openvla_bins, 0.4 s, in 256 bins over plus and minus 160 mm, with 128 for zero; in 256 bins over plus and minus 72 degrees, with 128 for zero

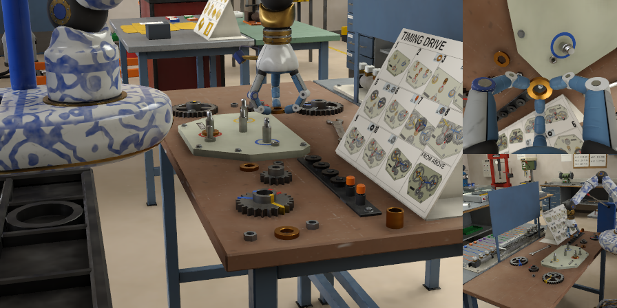R 98 -88 1550, 2 96 27, 86 -16 49, 35, tips 0 -26 132, 22 13 132, -21 12 131. Base. Camera 452, -3 -96 -28

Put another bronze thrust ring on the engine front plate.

118 127 173 128 128 128 35 128 128 128 128 128 128 128 128 128 128 128 128
